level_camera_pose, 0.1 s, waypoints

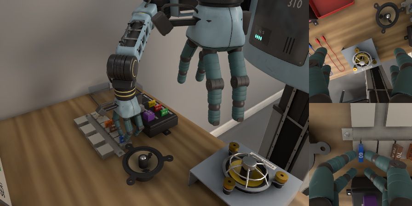R -80 441 542, 1 100 0, -62 0 79, 13, tips 19 -14 131, 19 15 131, -19 14 131, -19 -14 131. L 86 172 316, 0 100 0, -24 0 97, 112, tips 19 66 131, 19 -66 131, -19 -66 131, -19 66 131. Base. Camera 1328, 0 52 85, 100 -1 0
R480610386501600500438500579013t500500500i500500500m500500500r500500500 L521543329500600500476500597112t500500500i500500500m500500500r500500500 B500500500

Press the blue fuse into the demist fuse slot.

R480612386500600500438500578012t500501499i500499500r500501500
